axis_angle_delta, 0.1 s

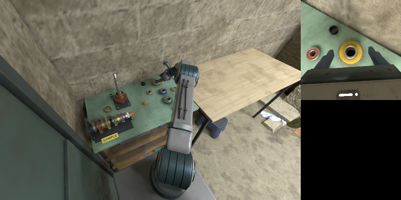R 729 -299 57, 55 46 -70, 64 -77 0, 93. Camera -6 117 747, 60 -28 -75, -42 -91 0

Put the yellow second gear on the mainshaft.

position: 0.5 0.6 -1.8
